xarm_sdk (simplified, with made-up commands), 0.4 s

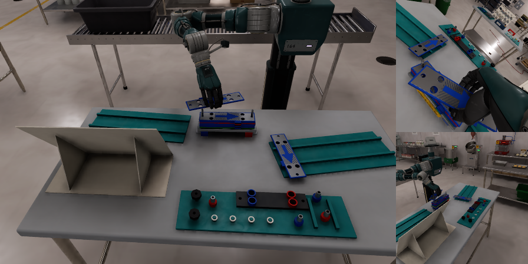R 391 -343 158, -6 10 -99, 93 35 -2, 51, tips 15 13 124, 21 79 125, 4 79 125, -12 79 122, -28 75 109. Base. Camera 1254 -326 751, -75 -8 -66, -7 100 -4
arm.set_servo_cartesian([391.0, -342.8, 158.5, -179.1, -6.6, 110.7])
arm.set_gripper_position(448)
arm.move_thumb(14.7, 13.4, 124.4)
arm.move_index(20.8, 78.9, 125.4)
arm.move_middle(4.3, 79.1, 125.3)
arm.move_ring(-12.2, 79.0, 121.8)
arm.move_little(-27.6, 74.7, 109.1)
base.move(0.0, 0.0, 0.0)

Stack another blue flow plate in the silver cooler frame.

arm.set_servo_cartesian([394.5, -302.2, 157.0, -179.3, -6.8, 93.5])
arm.set_gripper_position(319)
arm.move_thumb(15.7, 36.4, 120.4)
arm.move_index(20.5, 65.9, 123.4)
arm.move_middle(3.8, 71.3, 124.3)
arm.move_ring(-12.4, 75.2, 120.7)
arm.move_little(-27.6, 74.6, 109.1)
base.move(0.0, -0.1, 0.0)
